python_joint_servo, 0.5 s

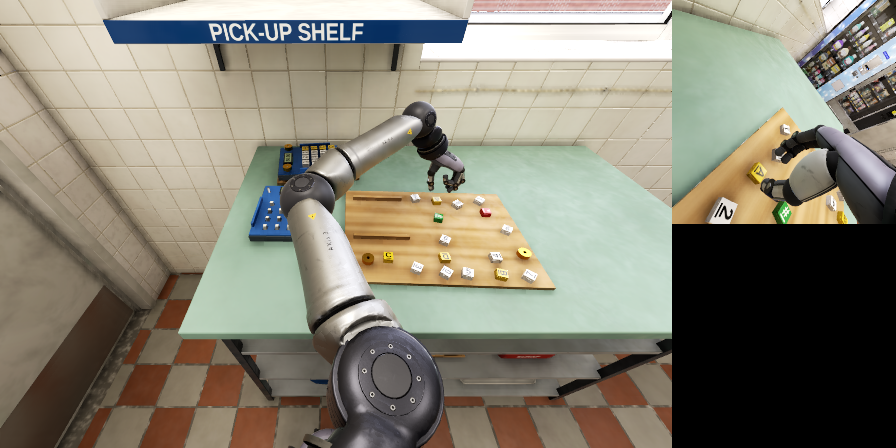R joints 96 42 -104 78 65 -71 39, 49 -678 62, 0 0 -100, -93 -38 0, 31, tips 12 18 105, 19 61 105, 5 61 105, -8 34 55. Torso joints 587. Base. Head -67 45. Camera 82 -78 463, 28 -65 -70, -92 -39 0
arm.servo_j([1.668, 0.735, -1.809, 1.361, 1.139, -1.237, 0.674])
arm.gripper.move(0.031)
arm.move_thumb(0.012, 0.018, 0.105)
arm.move_index(0.019, 0.061, 0.105)
arm.move_middle(0.005, 0.061, 0.105)
arm.move_ring(-0.008, 0.034, 0.055)
torso.move(0.587)
base.move(0.000, 0.000, 0.000)
head.move(-1.168, 0.778)

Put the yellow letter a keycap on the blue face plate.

arm.servo_j([1.639, 0.742, -1.799, 1.355, 1.157, -1.244, 0.686])
torso.move(0.589)
